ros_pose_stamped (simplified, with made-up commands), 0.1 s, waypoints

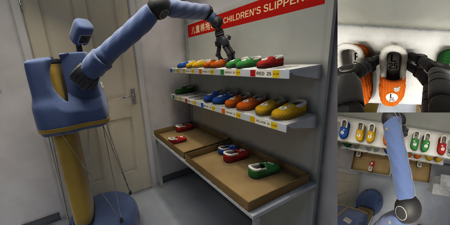R 1006 -254 665, 26 3 -97, 12 -99 0, 61, tips 0 -42 177, 15 41 178, -15 41 178. Base. Camera 171 -1548 729, 27 93 -26, 95 -31 -9
pose: {position: {x: 1.0064, y: -0.2541, z: 0.6652}, orientation: {x: -0.990, y: -0.060, z: -0.131, w: 0.008}}
gripper: {position: 0.0611}
thumb: {thumb_x: 0.0000, thumb_y: -0.0425, thumb_z: 0.1765}
index: {index_x: 0.0152, index_y: 0.0408, index_z: 0.1779}
middle: {middle_x: -0.0152, middle_y: 0.0414, middle_z: 0.1783}
base: {forward: 0.0000, left: 0.0000, turn_left: 0.000}

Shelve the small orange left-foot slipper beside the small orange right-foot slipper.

pose: {position: {x: 1.0051, y: -0.2539, z: 0.6662}, orientation: {x: -0.990, y: -0.059, z: -0.131, w: 0.008}}
gripper: {position: 0.0667}
thumb: {thumb_x: 0.0000, thumb_y: -0.0448, thumb_z: 0.1766}
index: {index_x: 0.0152, index_y: 0.0432, index_z: 0.1779}
middle: {middle_x: -0.0152, middle_y: 0.0444, middle_z: 0.1783}
